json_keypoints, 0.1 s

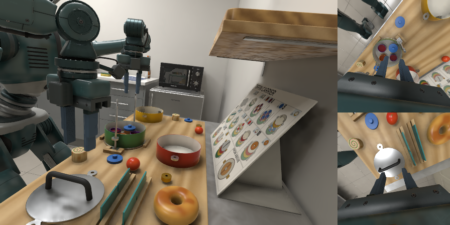R 436 -297 963, 0 0 -100, 97 -26 0, 45. L 407 49 1015, 1 -1 -100, 86 51 0, 29. Base. Camera 650 -600 1127, -14 96 -26, 98 18 11
{"right": {"points": [435.3, -297.2, 1083.2, 404.6, -288.8, 963.1, 466.9, -305.5, 963.3]}, "left": {"points": [405.8, 49.6, 1135.0, 428.0, 61.5, 1015.0, 385.6, 36.0, 1014.9]}, "base": [0.0, 0.0, 0.000]}

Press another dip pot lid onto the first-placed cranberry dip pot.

{"right": {"points": [435.3, -297.1, 1082.9, 404.5, -288.7, 962.8, 466.9, -305.5, 963.0]}, "left": {"points": [395.6, 70.5, 1166.0, 416.2, 83.8, 1045.9, 375.1, 56.2, 1046.0]}, "base": [0.2, 0.0, 0.000]}
